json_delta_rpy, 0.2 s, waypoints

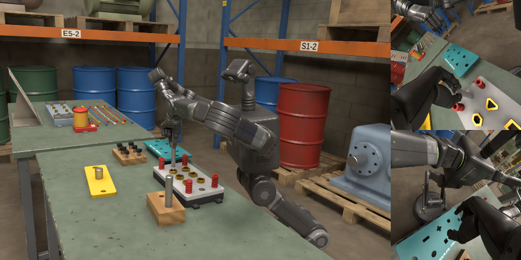R 345 -266 206, 0 0 -100, -74 67 0, 27, tips 15 17 124, 16 76 126, 6 43 74, -10 40 66, -21 39 60. L 374 28 148, 0 0 -100, -8 100 0, 9, tips 14 -34 124, 23 -58 125, 5 -58 125, -10 -43 56, -22 -42 51. Base. Camera 531 1344 589, -18 -95 -27, -98 17 5

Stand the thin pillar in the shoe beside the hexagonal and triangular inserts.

{"right": {"position": {"x": -0.2, "y": -0.1, "z": 0.2}, "thumb": {"thumb_x": 0.1, "thumb_y": 0.0, "thumb_z": 0.0}, "index": {"index_x": 0.0, "index_y": -0.1, "index_z": 0.0}, "middle": {"middle_x": -0.2, "middle_y": 0.3, "middle_z": -0.3}, "ring": {"ring_x": 0.0, "ring_y": 0.0, "ring_z": 0.1}, "little": {"little_x": 0.5, "little_y": 0.0, "little_z": -0.5}}, "left": {"position": {"x": -0.1, "y": 0.1, "z": 1.6}, "grip": 0.12, "thumb": {"thumb_x": 0.1, "thumb_y": 1.5, "thumb_z": 0.1}, "index": {"index_x": 0.1, "index_y": -1.9, "index_z": 0.2}, "middle": {"middle_x": 0.0, "middle_y": -1.7, "middle_z": 0.1}, "ring": {"ring_x": -0.2, "ring_y": -0.3, "ring_z": -0.3}, "little": {"little_x": 0.7, "little_y": 0.9, "little_z": 0.6}}}
